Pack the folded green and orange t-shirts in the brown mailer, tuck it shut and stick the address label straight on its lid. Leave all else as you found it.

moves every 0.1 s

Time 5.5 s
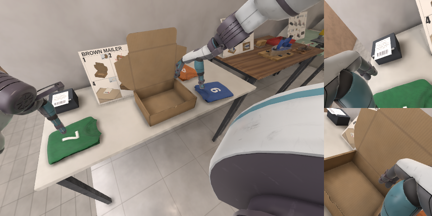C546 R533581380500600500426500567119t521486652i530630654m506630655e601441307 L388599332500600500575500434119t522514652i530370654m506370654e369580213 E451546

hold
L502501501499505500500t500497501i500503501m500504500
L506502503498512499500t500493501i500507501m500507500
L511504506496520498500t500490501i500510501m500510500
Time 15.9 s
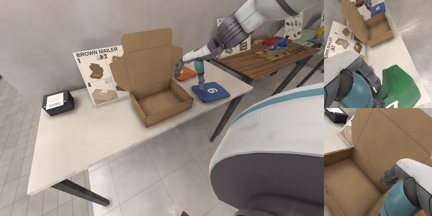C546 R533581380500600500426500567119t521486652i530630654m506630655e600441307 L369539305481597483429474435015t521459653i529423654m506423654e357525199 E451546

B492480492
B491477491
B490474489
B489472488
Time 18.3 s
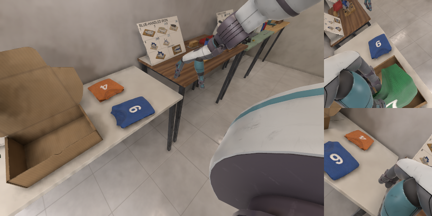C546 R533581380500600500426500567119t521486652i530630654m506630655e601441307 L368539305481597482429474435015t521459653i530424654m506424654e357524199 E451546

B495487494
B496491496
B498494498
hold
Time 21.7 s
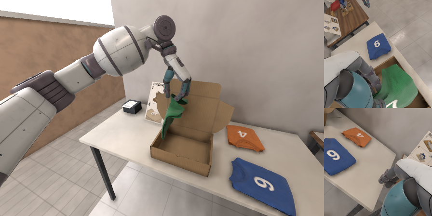C529 R647587256500600500531500595119t521486652i530630654m506630655e609446164 L510553376476597510411474538015t521459653i530424654m506424654e408536343 E517529

L500505500
hold
hold
L500508503
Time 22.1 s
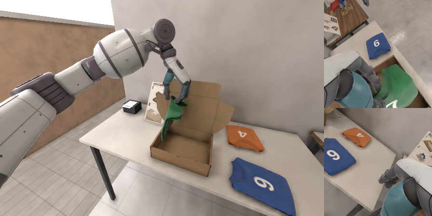C529 R647587256500600500531500595119t521486652i530630654m506630655e609446164 L510555376476597510411474538015t521459653i530424654m506424654e408536343 E517529

L499518507e497507499
L497530511e496512499
L497537513e494516498
L496543512e494519498
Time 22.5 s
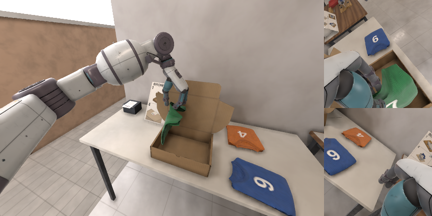C529 R647587256500600500531500595119t521486652i530630654m506630655e609447164 L509567380476597510411474538015t521459653i530424654m506424654e406542342 E517529

L496541510
L500539505
L507535500501500501500
L518527493502500503500
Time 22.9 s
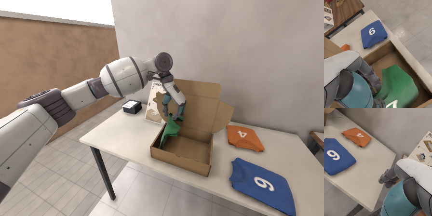C529 R647587256500600500531500595119t521486652i530630654m506630655e609447164 L510584382476596510411474538015t521459653i530424654m506424654e406549342 E517529

L527521489502500504500e520504506
L531519487502500504500e524502507
L530520488502500503500e523503506
L528521488501500502500
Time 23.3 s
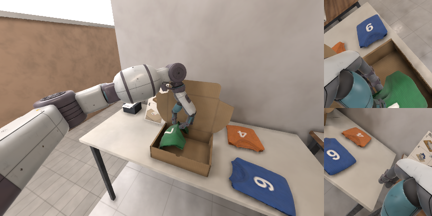C529 R647587256500600500531500595119t521486652i530630654m506630655e608446164 L521593377470594512413467537015t522459653i530424654m506424653e415551344 E517529

L526523489501500501500
L524526490
L523527491t501481494m501508497
L520526492
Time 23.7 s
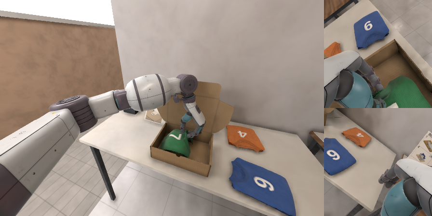C529 R647587256500600500531500595119t521486652i530630654m506630655e609446164 L532604373468594513414466537015t521459653i530424654m506424653e423556345 E517529

L517525493e513510501
L514526494e509510500
L512525495
L509520496
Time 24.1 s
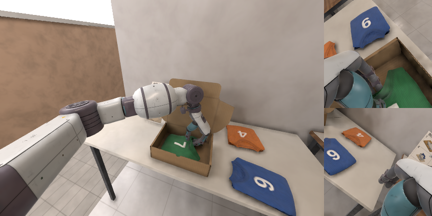C529 R647587256500600500531500595119t521486652i530630654m506630655e609446164 L538614370469594513414466537015t521459653i530424654m506423654e428561345 E517529

L506514497t501486496i499512496m500507498
L503508498t500495499i500504499m500502499
Lt500501500i500499500m500499500
hold
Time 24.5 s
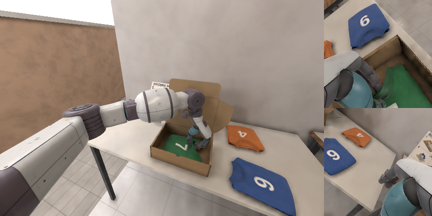C529 R647587256500600500531500595119t521486652i530630654m506630655e609446164 L540619369469594513413466537018t521460653i530423654m506422654e429563345 E517529

L500499500t500501500i500499500m500499500
hold
Lt500503500i500497500m500497500
Lt500504500i500496500m500496500
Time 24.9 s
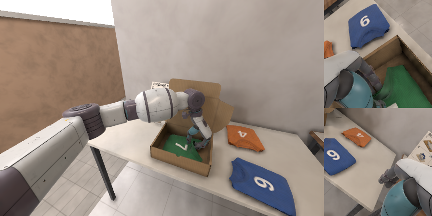C529 R647587256500600500531500595119t521486652i530630654m506630655e609446164 L540618369469594513413466537021t521462653i530421654m506421654e429563345 E517529

hold
Lt500503500
Lt500501500
hold
hold
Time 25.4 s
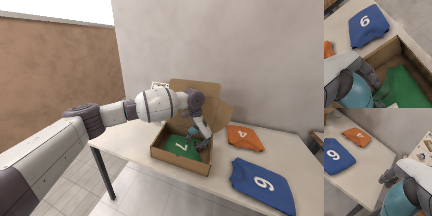C529 R647587256500600500531500595119t521486652i530630654m506630655e609446164 L540618369469594513413466537028t521466653i530417654m506417654e429563345 E517529

L504493499500500501500t500503500i500497500m500497500
L508485497501500502500t501505500i500496500m500496500
L513474495501500502500
L516467493501500502500e516480504
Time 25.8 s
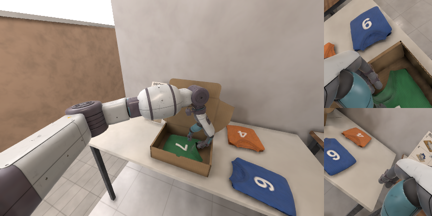C529 R647587256500600500531500595119t521486652i530630654m506630655e609446164 L543612368467593514414464537036t521470653i530414654m506414654e433560346 E517529

L519458492t500501500e521474505
L517454492t500501500i500499500m500498500e518475504
L502457498501501498500t500504500i500496500m500496500e501481502
L482464506501503495500e480487500
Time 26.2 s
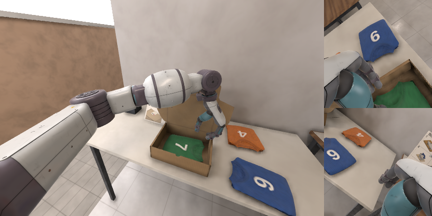C529 R647587256500600500531500595119t521486652i530630654m506630655e608446165 L548594366467593516414464537039t521471653i530412654m506412655e438550347 E517529

L459474515501504492500e454496496
L444481521502505490500e438504491
L437485524502506489500e435508487
L437485524502506489500e436506483
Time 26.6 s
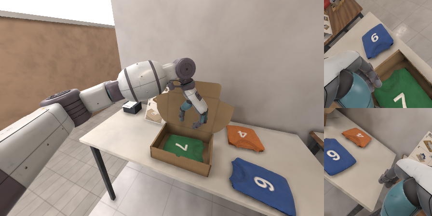C529 R647587256500600500531500595119t521486652i530630654m506630655e609447164 L528584374482596521413475542045t521474653i530410654m506410655e415551344 E517529

L438485524502506489500e441505481
L439484524502506490500e446505479
L441483526500507491500e458502482
L444479529498510492500e472498487
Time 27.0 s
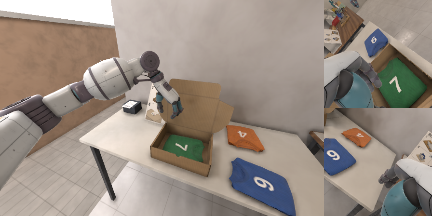C529 R647587256500600500531500595119t521486652i530630654m506630655e609447164 L503577385500597524415488550045t521474653i530410654m506410655e392552336 E517529

L450474534495515495500e496493499
L457469538492520497500e518486510
L464470542494523501500e535478518
L468474546500525504500e544472520
